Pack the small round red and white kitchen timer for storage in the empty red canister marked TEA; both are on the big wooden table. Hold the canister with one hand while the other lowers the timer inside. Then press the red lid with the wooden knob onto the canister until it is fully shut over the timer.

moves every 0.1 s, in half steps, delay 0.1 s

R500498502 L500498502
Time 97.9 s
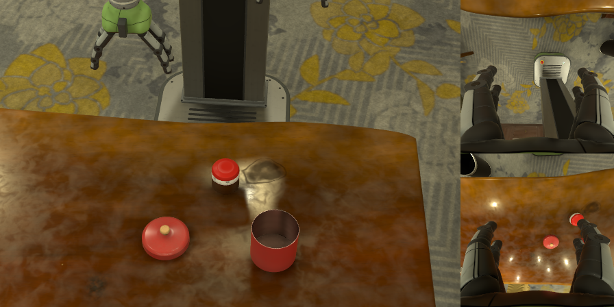C549 R452749526500600500600500493126t518426647i518574647m482574647r482426647e448702602 L537757591500600500400500507126t518574647i518426647m482426647r482574647e544723663

R506496499t500506500i500494500m500494500r500506500 L501494486496500499500
R517490497498498500500t500512500i500489500m500489500r500511500 L503486462490498498500
R528484493498494500500i500489500m500489500r500511500 L505478438484496497500
R532480490498494500500t500509499i500489499m500489499r500511499 L506472420476494496500
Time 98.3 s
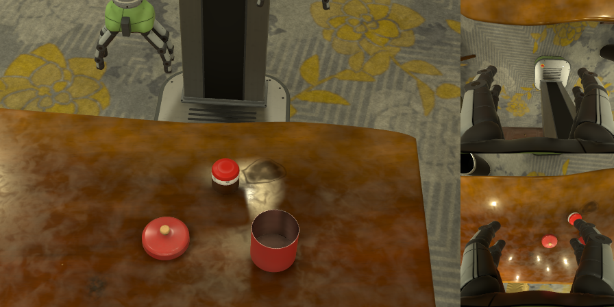C549 R455748525500600499600500495115t518435647i518565647m482565647r482434647e449701601 L537755585501600495400501506126t518574647i518426647m482426647r482574647e544723660

R537478486496494499500t500506500i500489500m500489500r500511500 L507468408470494495500
R543474485496492497500t500505500i500489500m500489500r500511500 L507466404467494494500e494520446
R545470486496490497500t500506500i500488500m500488500r500512500 L507466406462492495500
R547468486496490499500t500507500i500496500m500496500r500504500 L505466407460492495500
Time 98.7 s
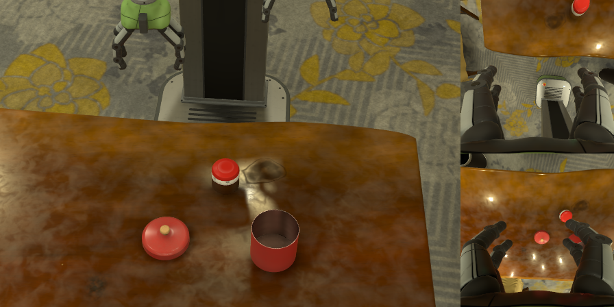C549 R463743522501600498600499500094t518443647i518553647m482553647r482447647e452698599 L539749564506597474400506500126t518574647i518426647m482426647r482574647e542727647

R547468486494490499500t500508500i500496500m500496500r500504500 L504466409460494495500
R548470484494490499500i500499500m500499500r500501500 L506468412460494497500
R548470484494490499500t500505501i500484499m500484499r500516499 L506470414460494497500
R550468485494490499500t500499500i500498500m500498500r500502500 L506470414458494496500
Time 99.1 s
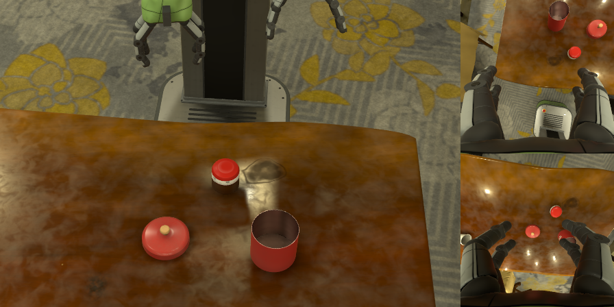C549 R474736517502600494600499508080t518451647i518548647m482548647r482452647e458693595 L540742543511585449401508493126t518574647i518426647m482426647r482574647e541734637

R547470486494490499500t500501500i500498500m500498500r500502500 L505470416458494496500
R547470486494488499500t500502499i500506500m500506500r500494500 L503470415460494499500
R547470486494488497500 L504470411460496499500
R545472486494488497500 L505470407460496499500
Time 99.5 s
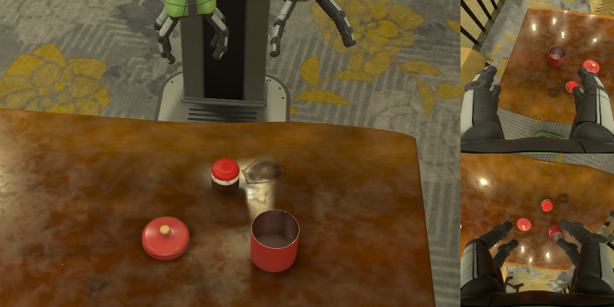C549 R485730513503600491599499517075t518453647i518544647m482544647r482456647e463688592 L542735522515567428401507486126t518574647i518426647m482426647r482574647e540738630

R541476487494488499500 L505468405460496499500
R537480486494488501500 L505468405462496499500
R534484490494488499500 L504470411465498500500
R530488491494488499500 L504472419470500499500
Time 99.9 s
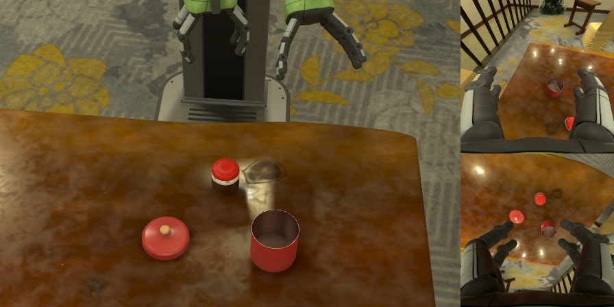C549 R495725510504599487597499526075t518454646i518546647m482546647r482454646e468683589 L543728500518546413402503481126t518574647i518426647m482426647r482574647e539740622

R519496493494490499500 L504476434476500500500
R513502498494492499500 L501480447482500501500
R506504501 L500488467490500500500
R501502504498498500500 L500494490
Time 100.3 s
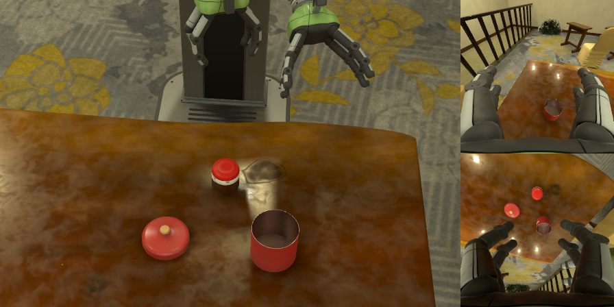C549 R499725508505599484595500533075t518454646i518546646m482546646r482454646e471682589 L544724486518532407402500480126t518574647i518426647m482426647r482574647e539738614

hold
L497498504498500500500
hold
hold
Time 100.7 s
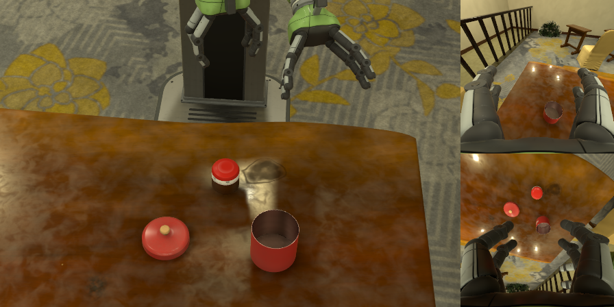C549 R499725508506598484594500533075t518454646i518546646m482546646r482454646e471683589 L544723485519531407402500480126t518574647i518426647m482426647r482574647e539737613

hold
R495498503
R495496505 L497496504
L497496506
R497498506
hold
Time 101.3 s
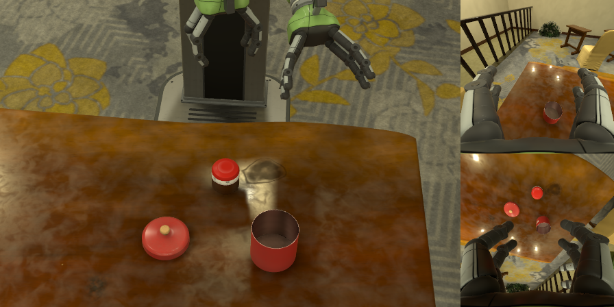C549 R499725508506598484594500533075t518454646i518546646m482546646r482454646e471683589 L544723485519531407402500480126t518574647i518426647m482426647r482574647e539737613

hold
hold
R497502504 L500502502
R497510506e498502500 L498510502e499510496
R497520506e498512500 L497520504e499522496
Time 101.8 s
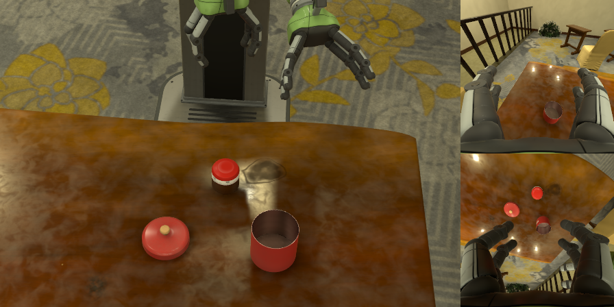C549 R499726508506598484594500533075t518454646i518546646m482546646r482454646e471683589 L544724485519531407402500480126t518574647i518426647m482426647r482574647e539737613

R497528504e501526496 L497526504e499530496
R500532502e501534496 L500532502e499534496
R499540504e501540496 L500540502e501540496
R497548504e498546498 L500546502e500544498
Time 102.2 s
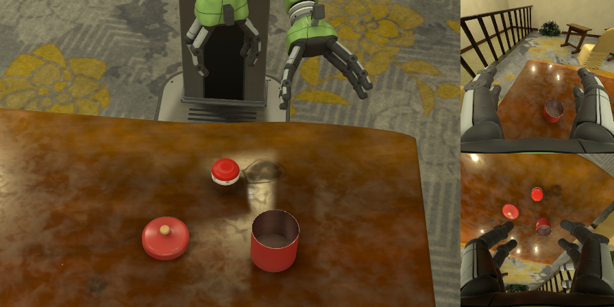C549 R499733508506598484594500533075t518454646i518546646m482546646r482454646e470688589 L544731485519531407402500480126t518574647i518426647m482426647r482574647e539744613

R497554504e498550498 L498552502e500546500
R497550504e498548498 L497550504e500546500
R497542504e500542498 L497540504e498542498
R497538504e500540498 L499538504e499540496
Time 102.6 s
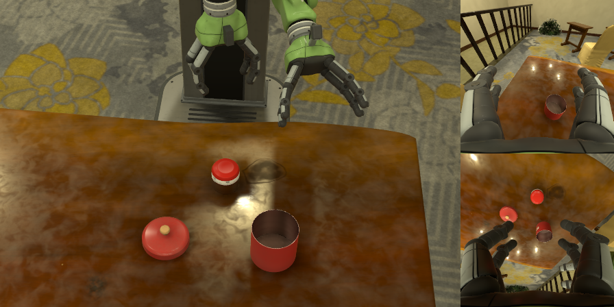C549 R499744508506598484594500533075t518454646i518546646m482546646r482454646e470699590 L544743485519531407402500480126t518574647i518426647m482426647r482574647e539754613

R499538506e500540498 L500538502e499540496
R499540504e500540498 L500540502e499542496
R497542504e499540496 L498540502e499542496
R497542504e499542496 L498542502e498542498
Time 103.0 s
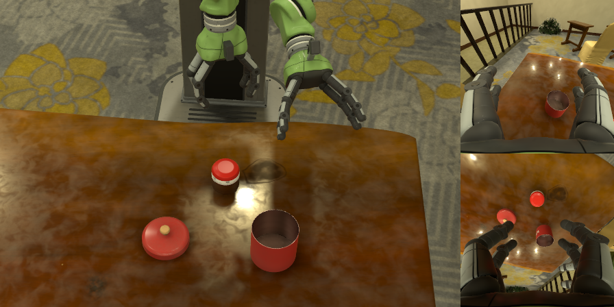C549 R499754508506598484594500533075t518454646i518546646m482546646r482454646e470709590 L544752485519531407402500480126t518574647i518426647m482426647r482574647e539764613

R497540504e501540496 L497540504e498540498
R497538504e501540496 L499540504e500540498
R499538504e501540496 L500538502e501540496
R499540504e501540496 L500538502e499540496
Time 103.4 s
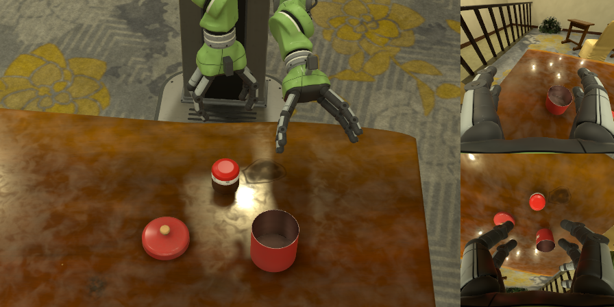C549 R499763508506599484594500533075t518454646i518546646m482546646r482454646e470718590 L544761485519531407402500480126t518574647i518426647m482426647r482574647e539773614

R497542504e498540498 L498540502e498542498
R497540504e498538498 L498538502e498540498
R497538504e501538496 L497538504e500540498
R499538504e501540496 L499538504e500540498
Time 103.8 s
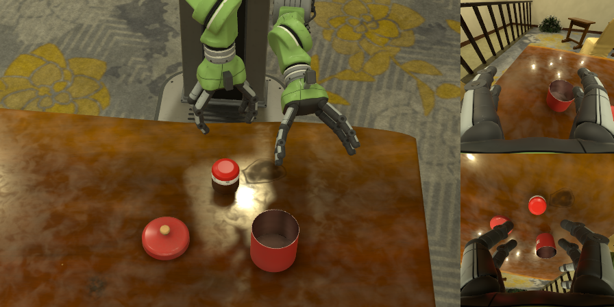C549 R499772508506598484594500533075t518454646i518546646m482546646r482454646e470727590 L544770485519531407402500480126t518574647i518426647m482426647r482574647e539782613

R499540504e501540496 L500540502e500540498
R497538504e499538496 L500538502e499538496
R498536502e499536496 L498536502e499538496
R498538502e501538496 L498536502e499540496
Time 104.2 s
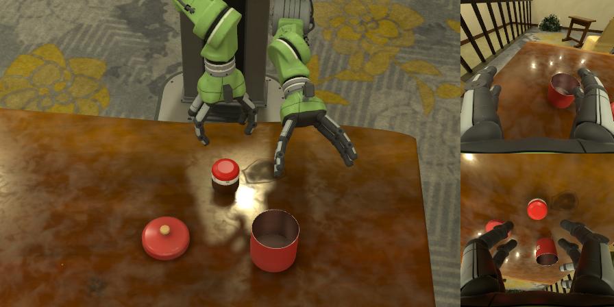C549 R499781508506599484594500533075t518454646i518546646m482546646r482454646e470736590 L544779485519531407402500480126t518574647i518426647m482426647r482574647e539791613

R499540504e500540498 L498540502e500540498
R499540504e500540498 L500538502e500540498
R497538504e498540498 L499538504e500540498
R497536504e498538498 L499536504e500540498
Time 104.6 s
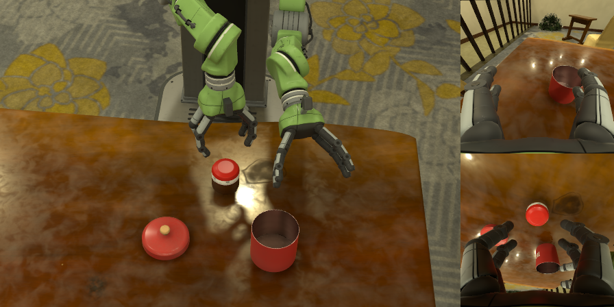C549 R499790508506598484594500533075t518454646i518546646m482546646r482454646e470745589 L544788485519531407402500480126t518574647i518426647m482426647r482574647e539800613

R497532504e501534496 L498530502e499536496
R499524504e501526496 L498524502e499532494
R499516504e501518496 L500516502e499522496
L500506502
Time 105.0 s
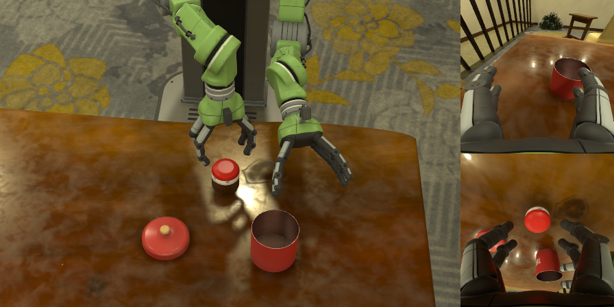C549 R499797508506599484594500533075t518454646i518546646m482546646r482454646e470753590 L544795485519531407402500480126t518574647i518426647m482426647r482574647e539809613

R498500502
hold
hold
hold
R499504504t500501500i500499500m500499500r500501500
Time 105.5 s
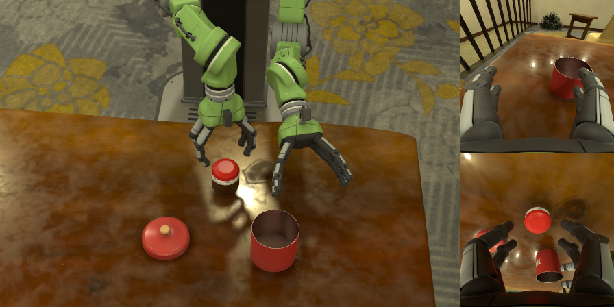C549 R499797508506598484594500533075t518454646i518546646m482546646r482454646e470754589 L544795485519531407402500480126t518574647i518426647m482426647r482574647e539810613

R500518502t500505500i500495500m500495500r500505500
R500536498
R501544496t500505500i500495500m500495500r500505500
R501544496t500504500i500494500m500494500r500506500
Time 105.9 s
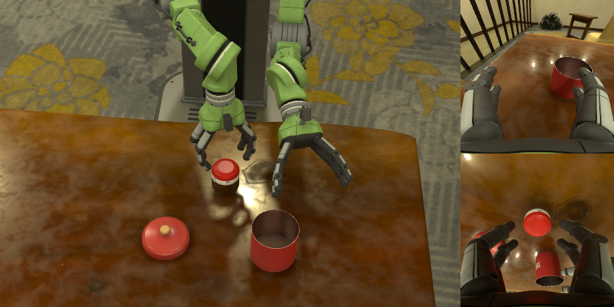C549 R499802508505599484594500533068t518458646i518542646m482542646r482458646e471757589 L544795485519531407402500480126t518574647i518426647m482426647r482574647e539810613

R500536498t500515498i500479497m500479497r500521497
R500526500t500504500i500494500m500494500r500506500
R500514502t500498500i500503500m500503500r500497500
Rt500493501i500509501m500510501r500491501
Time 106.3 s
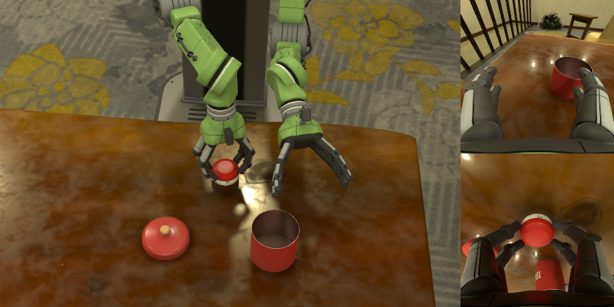C549 R500810506506598484594500533048t518467646i518531646m482530645r482469646e471761589 L544796485519531407402500480126t518574647i518426647m482426647r482574647e539810613

Rm500509501r500492501
Ri500503500m500504500r500496500
Rm500501500r500499500
Rm500499500r500501500
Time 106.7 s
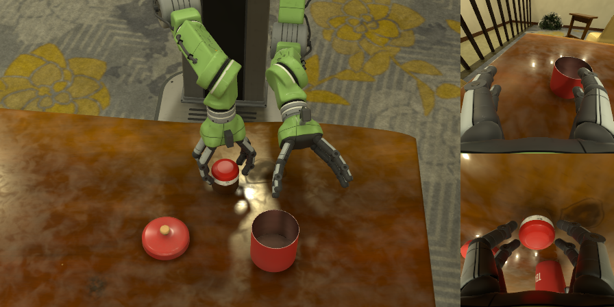C549 R500811506506599484594500533063t518461647i518539647m482540647r482460647e471762589 L544796485519531407402500480126t518574647i518426647m482426647r482574647e539810613

hold
hold
R500498502
hold
hold
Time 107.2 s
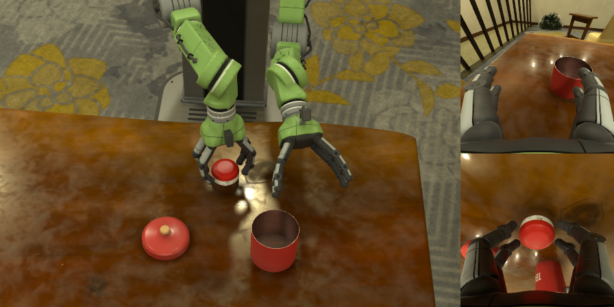C549 R500811506506598484594500533063t518461647i518539646m482539647r482461647e471761589 L544796485519531407402500480126t518574647i518426647m482426647r482574647e539810613

hold
R497498504t500505500i500495500m500495500r500505500
hold
Rt500505500i500495500m500495500r500505500
Rt500505500i500495500m500495500r500505500
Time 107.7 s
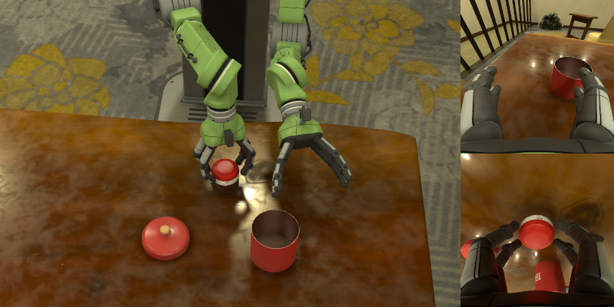C549 R500811506506598484594500533055t518465647i518536646m482535647r482465647e471761589 L544796485519531407402500480126t518574647i518426647m482426647r482574647e539810613

Rt500505500i500495500m500495500r500505500
Rt500505500i500495500m500495500r500505500
Rt500501500i500499500m500498500r500502500
Rt500507498i500490498m500489498r500511498
Rt500514496i500481495m500480494r500520494
Rt500518495i500475493m500475492r500525492
Rr500524493
Rt500516496
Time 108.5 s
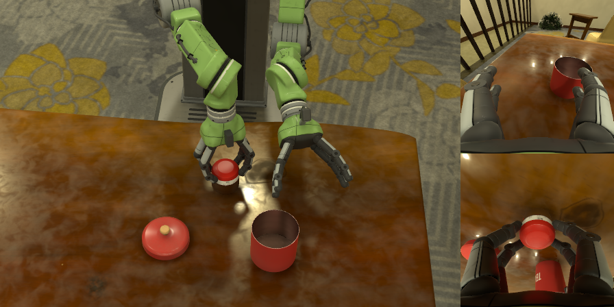C549 R500811506506599484594500533046t519469646i518531646m482531646r482469646e471761589 L544796485519531407402500480126t518574647i518426647m482426647r482574647e539810613

Rm500477493
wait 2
R497476504
R495454503 L496500499500500498500
R489438504 L482504497500502498500
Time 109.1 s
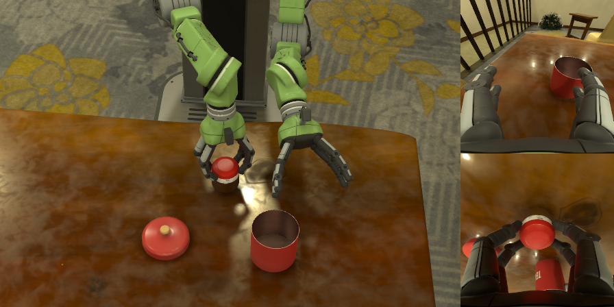C549 R499808506506598484594500533046t519469646i518531646m482531646r482469646e471761589 L544796485519531407402500480126t518574647i518426647m482426647r482574647e539810613

R481430507 L465510494500504500500
R468428508500504500500 L451516489500508500500
R457434511500508500500 L443518488500510500500
R453444512500508500500 L443518488498510500500
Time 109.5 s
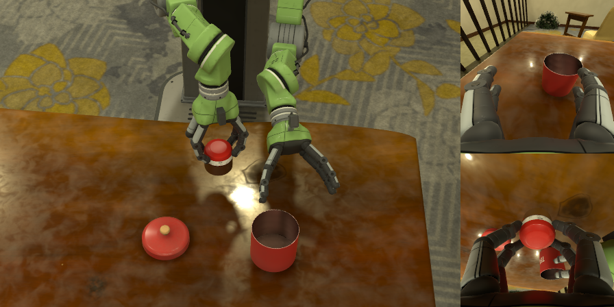C549 R495793507505598483595500531046t519469646i518531646m482531646r482469646e469754589 L536799482515532406401500484126t518574647i518426647m482426647r482574647e537810612

R455456512502506500500e480484500 L447516490498510500500
R464462510502506500500 L457514492500508500500
R475466506 L465510494500506500500
R487478506 L480504496
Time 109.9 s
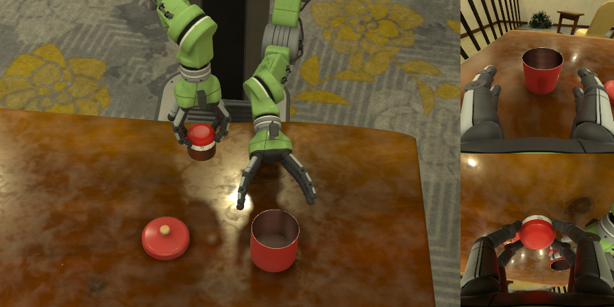C549 R486784509505598483596500526046t519469646i518531646m482531646r482469646e465750590 L525803480509531405400501491126t518574647i518426647m482426647r482574647e534810611

L494502501
hold
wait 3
L502496502
hold
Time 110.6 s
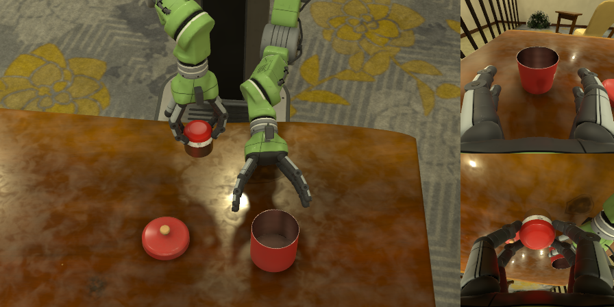C549 R485783509505599484596500526046t519469646i518531646m482531646r482469646e464748590 L523803479508531405400501491126t518574647i518426647m482426647r482574647e533810610

hold
hold
L500508488t500495500i500505500m500505500r500495500
L501518470
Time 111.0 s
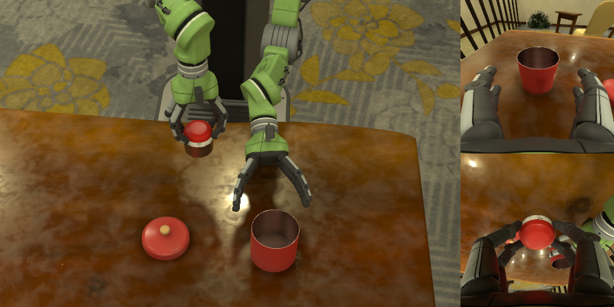C549 R485783509505599484596500526046t519469646i518531646m482531646r482469646e464748590 L524803479508531405400501491126t518574647i518426647m482426647r482574647e534810610

L503524460t500495500i500505500m500505500r500495500
L504526458500502502500t500497500i500503500m500503500r500497500
L503524460t500493502i500513503m500513503r500487503
L502522466t500500499i500501500m500501500r500499500
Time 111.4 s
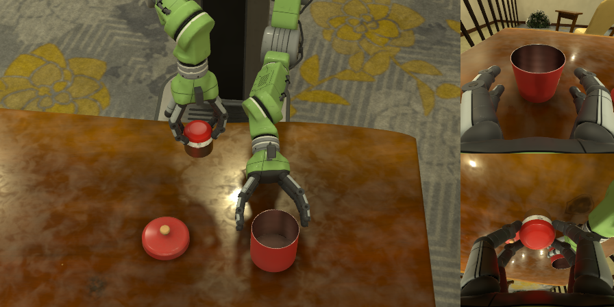C549 R485783509505599483596500526046t519469646i518531646m482531646r482469646e464748590 L524809470508531405400500492119t518567647i518433647m482433647r482567647e533807604

L501518472t500495502i500510502m500510502r500490502
L502512480t500483502i500526501m500526501r500474501
L502504490t500501500i500496499m500496499r500504499
Lt500506498
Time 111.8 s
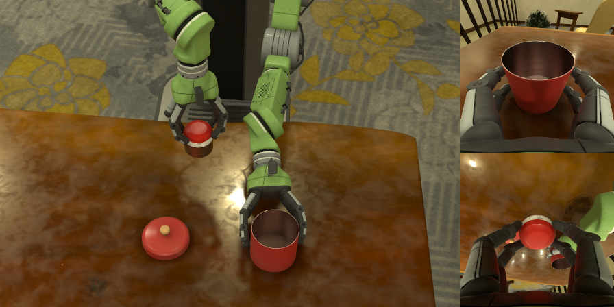C549 R485783509505599483596500526046t519469646i518531646m482531646r482469646e464748590 L525813464507531405400500492093t518556649i518447649m482449649r482553649e533804599

Lt500512497i500484497m500483497r500515497
Lt500505499i500492498m500492498r500507498
Lt500494500i500500499m500500499r500500499
Lt500488500i500504500m500504500r500496500
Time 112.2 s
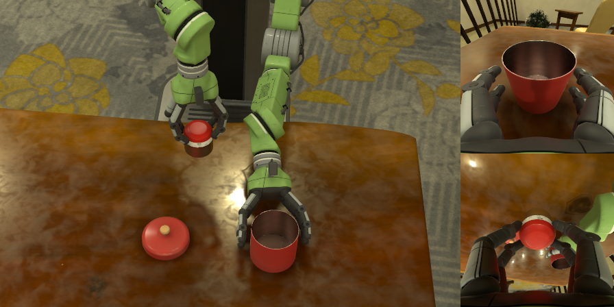C549 R485783509505599484596500526046t519469646i518531646m482531646r482469646e464748590 L525813463507531405400500492119t518567647i518433647m482433647r482567647e533803599

Lt500491500m500504500r500495500
Lt500498500i500504500m500504500r500495500
Lt500502500i500504500m500504500r500496500
Li500504500m500504500r500496500
Lt500500499i500504500m500504500r500495500
Lt500498500i500504500m500504500
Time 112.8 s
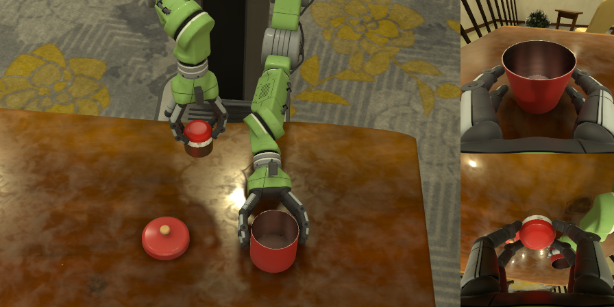C549 R485783509505599484596500526046t519469646i518531646m482531646r482469646e464748590 L525813463507531405400500492103t518559647i518440647m482440647r482560647e533803599

Lt500497500i500504500m500504500r500495500
Lt500497500i500504500m500504500r500495500
Ri501477493m501477493r501523493 Lt500497500i500504500m500504500r500495500
Ri501477493m501477493r501523493 Lt500497500i500505500m500504500r500495500
